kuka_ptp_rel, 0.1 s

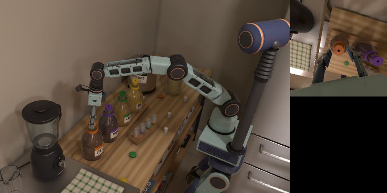R joints -37 51 -10 53 9 72 -5, 595 368 256, 7 6 -100, 55 -83 -1, 60. Torso joints 404. Base. Camera -106 1317 1219, 34 -75 -56, -88 -47 9

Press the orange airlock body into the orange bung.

PTP_REL {A1 -1.57, A2 -2.61, A3 -2.16, A4 4.60, A5 0.85, A6 -1.93, A7 0.24}
SET_torso({t1 1.3})
